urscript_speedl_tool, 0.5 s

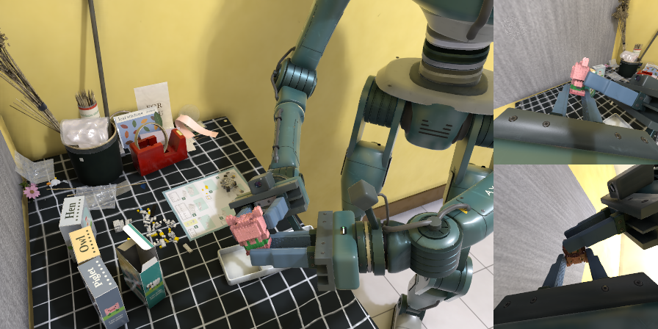R 10 422 385, -27 -44 -85, 89 -45 -5, 39. L 21 442 358, -97 21 13, 19 28 94, 24. Camera 665, 0 64 77, 100 0 0

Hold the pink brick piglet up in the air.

speedl(in_tool([0.000, 0.000, 0.000, -0.01, -0.01, 0.00]), a=5) # right
rq_move(126) # right
speedl(in_tool([0.000, 0.000, 0.000, 0.00, 0.00, 0.00]), a=5) # left
rq_move(255) # left
